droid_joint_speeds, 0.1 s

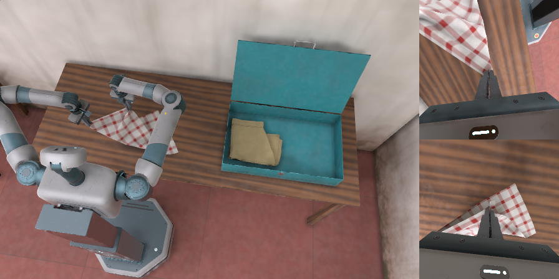R joints 98 15 -101 93 95 -80 80, 611 3 994, 4 1 -100, -5 -100 -1, 3. L joints 107 46 -111 130 91 -75 -19, 474 205 993, 4 0 -100, -98 20 -4, 4. Torso joints 737. Base. Camera -274 -590 2601, 42 5 -91, 14 -99 1

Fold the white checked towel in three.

[0.16, 0.05, 0.07, 0.03, 0.10, -0.18, 0.10, 1.00, 0.15, -0.03, 0.15, -0.13, 0.23, -0.12, -0.29, 0.95, 0.000, 0.000, 0.000, 0.00]
